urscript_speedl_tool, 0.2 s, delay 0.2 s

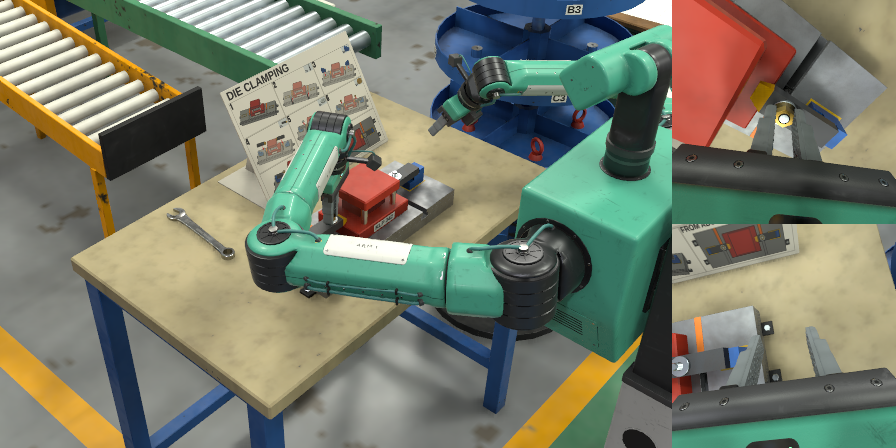R 241 1090 1769, -42 82 40, 70 1 72, 47. L -18 1134 1486, 0 100 0, -32 0 -95, 18. Base. Camera 1245, 0 62 79, 100 1 0

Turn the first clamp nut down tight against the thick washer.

speedl(in_tool([0.000, 0.000, 0.000, 0.00, 0.00, 0.00]), a=5) # right
rq_move(145) # right
speedl(in_tool([0.000, 0.000, 0.000, -0.01, 0.00, 1.76]), a=5) # left
rq_move(255) # left
set_base([0.000, 0.000, 0.00])
